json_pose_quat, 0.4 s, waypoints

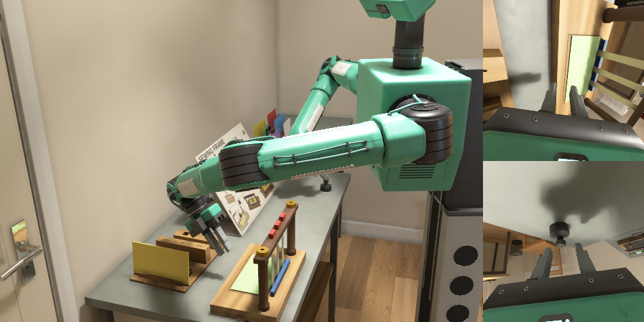R 210 -503 68, -54 -44 -72, 63 -77 0, 42. L 543 83 90, -53 27 -80, -72 35 60, 23. Base. Camera 424 1290 802, 5 -94 -35, -100 -4 -3
{"right": {"position": [0.210, -0.503, 0.068], "rotation": [0.126, 0.873, 0.311, -0.355], "gripper": 0.042}, "left": {"position": [0.543, 0.083, 0.090], "rotation": [0.163, 0.503, -0.804, -0.271], "gripper": 0.023}, "base": [0.000, 0.000, 0.000]}

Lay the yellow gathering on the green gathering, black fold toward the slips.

{"right": {"position": [0.210, -0.504, 0.068]}, "left": {"position": [0.607, 0.083, 0.134], "rotation": [0.073, 0.318, -0.918, -0.225]}}
